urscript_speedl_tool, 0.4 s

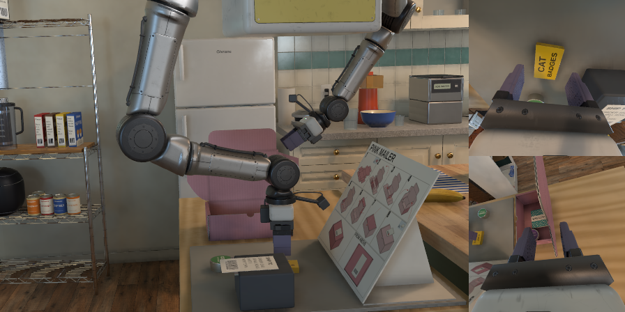R 155 262 1712, -82 57 -10, -9 4 100, 44. L 97 435 1281, 0 100 0, -4 0 -100, 74. Base. Camera 506, -1 17 99, 100 3 0

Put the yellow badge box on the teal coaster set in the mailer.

speedl(in_tool([0.000, 0.000, 0.000, 0.00, 0.00, 0.00]), a=5) # right
rq_move(135) # right
speedl(in_tool([-0.001, 0.002, 0.030, 0.00, 0.00, 0.00]), a=5) # left
rq_move(55) # left
set_base([0.000, 0.000, 0.000])
